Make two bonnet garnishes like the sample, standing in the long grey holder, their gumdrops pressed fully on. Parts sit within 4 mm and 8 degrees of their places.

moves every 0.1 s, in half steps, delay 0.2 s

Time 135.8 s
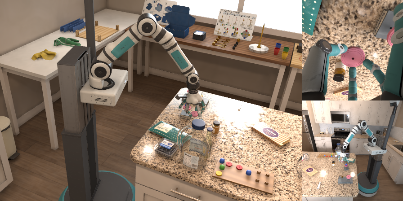C531 R580765669519598500583484554047t500469646i604466636m519526646r482526646l396466637e499629667

R531458560506504475500
R548496578510506484500
R555508592512506490500
R551492600512506494500
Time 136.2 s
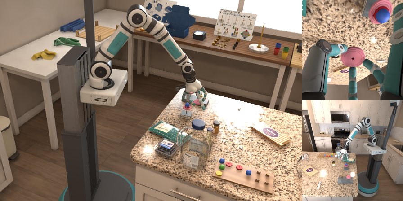C531 R585750678538592502579466551047t500469646i604466637m519526646r482526646l396466636e488621670

R542468604511506498500
R534454602512506501500
R532454604511506505500
R532462606508508512500
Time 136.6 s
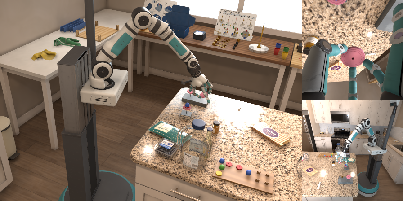C531 R596748699542590507580459544047t500469646i604466637m519526646r482526646l396466636e493626677

R527476600501508521500
R517494588497506530500
R511506578494504536500
R499520569492504537500
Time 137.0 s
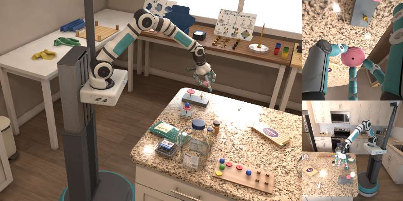C531 R603741722534594509586465538047t500469646i604466637m519526646r482526646l396466636e498632686

R486536560492504537500
R482544543493502529500
R488542518495502515500m498499500r502499499
R491528502
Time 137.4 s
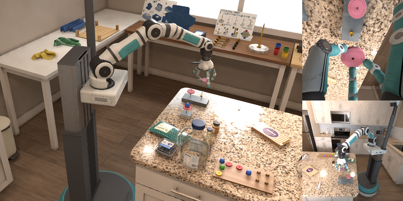C531 R603746738507600502593493536047t500469646i604466637m519526646r482526646l396466636e509651697

R495512497502500500500
hold
hold
hold
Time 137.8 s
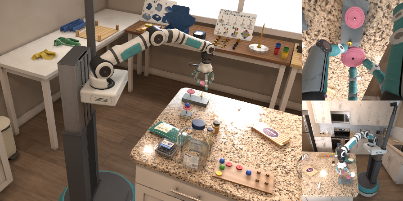C531 R601753741500600500594500535046t500469646i604466637m518526646r482526646l396466636e512658699

R497512493498500498500
R497530487499500496500
R498542483499500496500
R500542484499500496500m499498499r501499500
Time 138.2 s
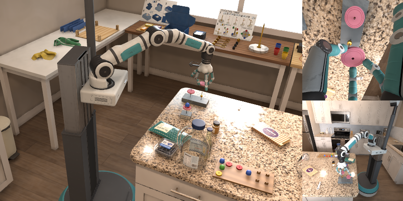C531 R601754740501600500594500535046t500469646i604466637m518526646r482525646l396466636e513659699

R498538489
R497528493
R497514497500500498500
hold
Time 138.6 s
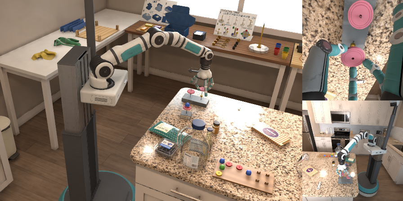C531 R601763738503600499594498535046t500469646i604466637m518525646r482526646l396466636e514660699

hold
hold
R497504497
R497510497
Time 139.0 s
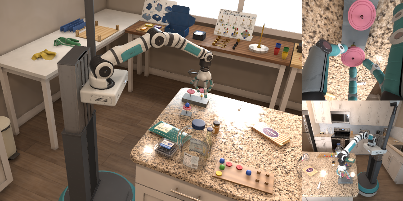C531 R601766738504600499594497535046t500469646i604466637m519525646r482526646l396466636e514661699

R498516498
R500520500
R498524502
R497524503
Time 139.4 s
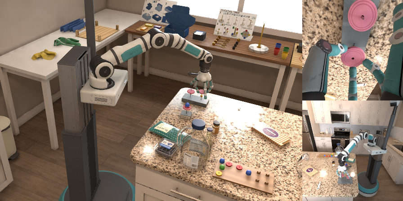C531 R601768738504600499594497535046t500469646i604466637m519525646r482526646l396466636e514662699

R498512502
R498502500
hold
Rr501498499
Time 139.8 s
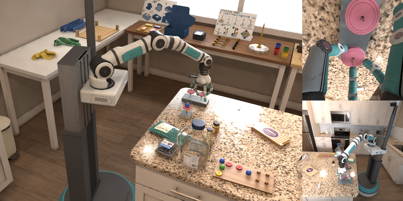C531 R602773738503600499594497535046t500469646i604466637m519525646r482526646l396466636e515666700

Rm499499500l498499498
Rt500501500m499500500r500499500l499500499
Rt500499500m500501500r500501500l499500500
Rm501501500
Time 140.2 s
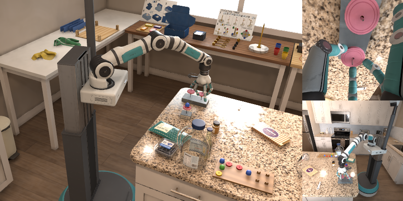C531 R602773738504600499594497535046t500469646i604466637m519525646r482525646l396466637e515666700

Rt500499500r499502500
Rt500498500m501501500
Rt500497500m502503500r498503500
Rt500493500i503499497m504505500r496505500l497499498
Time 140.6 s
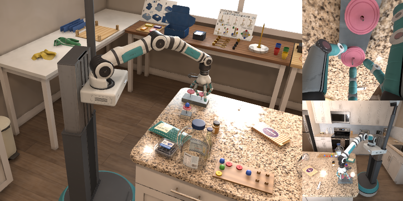C531 R602773738504600499594497535049t500468647i604466637m519526646r482526646l396466636e515666700

Ri506498495l495498496
Ri507498494l494498495
Ri506498495r498502500l495498496
Ri504499497
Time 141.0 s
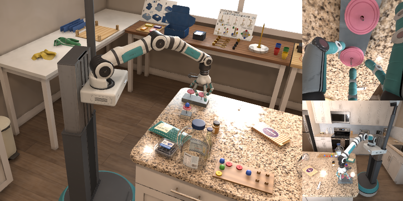C531 R602773738504600499594497535060t500461647i607465634m523531646r478531646l392465634e515666700

Ri503499498l498499498
Rl498499498
R496496499
R496480499l498500498
R498460498l499500499
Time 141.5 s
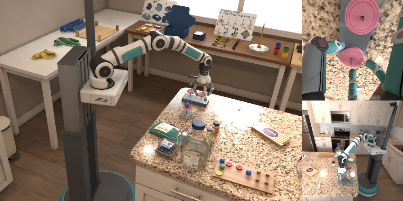C531 R602773738504600499594497535063t500461647i613463629m523531646r477532646l389463630e515666700

R500440498500500498500
R504428501501500496500l498499498
R515416505504498491500
R524406510505498485500
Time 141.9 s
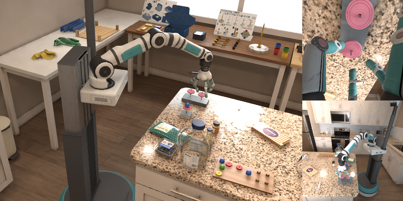C531 R602763739505600500594496535063t500461647i613463629m523531646r477532646l389464631e514661699

R532396511509500479500l499500499
R534392512510500476500
R531388509510500474500
R526388510510498474500
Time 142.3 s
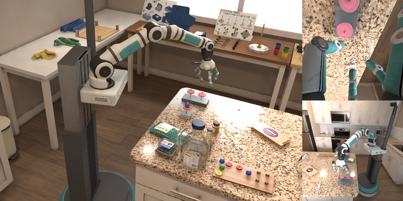C531 R610740742519598506591480535063t500461647i613463629m523531646r477532646l388463630e508649697

R521394507510498474500
R514406503510498476500
R508428500508500481500
R502452498505500487500
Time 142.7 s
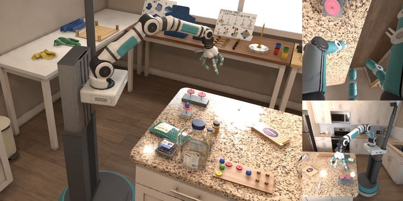C531 R615720744536593512586462534063t500461647i613463629m523531646r477532646l389464631e503641694

R500476498
hold
hold
hold
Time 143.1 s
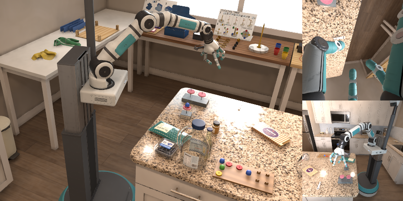C531 R617711744543589515583455533063t500461647i613463629m523531646r477532646l389464631e498635692

B500499500
B499495500
B497488500
B496480500
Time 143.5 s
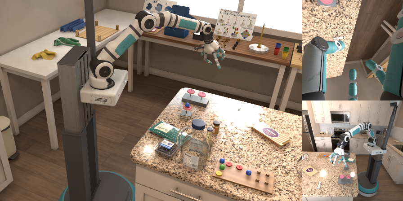C531 R617711744543589515583455533063t500461647i613463629m523531646r477532646l389464631e498635692

R494494492502500498500 B494472500
R495496495 B492464500
R497498497 B491457500
B490450500
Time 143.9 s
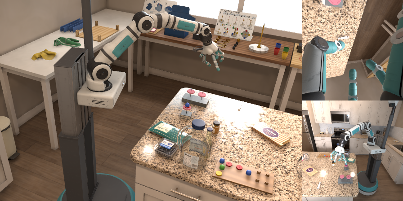C531 R613711734543589516583454533063t500461647i613463629m523531646r477532646l389464631e495634684

B489445500
B488441500
B487437501
B486434501
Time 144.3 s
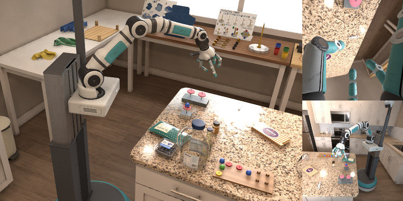C531 R605711713543589516583454533063t500461647i613463629m523531646r477532646l389464631e487634664

B485432500
B485431500
B486431500
B486433500
